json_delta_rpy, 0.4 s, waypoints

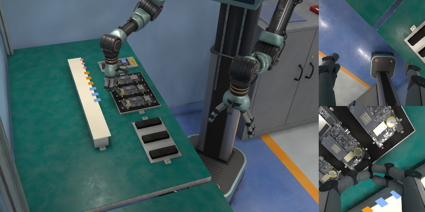R 379 -387 51, 0 1 -100, 97 23 0, 2, tips 0 -12 130, 12 8 131, -12 8 130. L 513 215 203, 0 0 -100, 0 -100 0, 126, tips 0 75 145, 12 -74 147, -12 -74 147. Base. Camera 1459 433 1004, -70 -37 -61, -49 87 4

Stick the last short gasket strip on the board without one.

{"right": {"position": {"x": -114.3, "y": -11.3, "z": -13.5}, "rotation": {"roll": -0.1, "pitch": -0.1, "yaw": -33.9}, "grip": 0.00, "thumb": {"thumb_x": 0.0, "thumb_y": 1.2, "thumb_z": -0.6}, "index": {"index_x": 0.0, "index_y": -1.0, "index_z": -0.8}, "middle": {"middle_x": 0.0, "middle_y": -0.5, "middle_z": -1.0}}, "left": {"position": {"x": 1.0, "y": 0.0, "z": -0.3}, "rotation": {"roll": 0.1, "pitch": 0.0, "yaw": 0.0}}, "base": {"forward": 0.0, "left": -0.1, "turn_left": 0.0}}
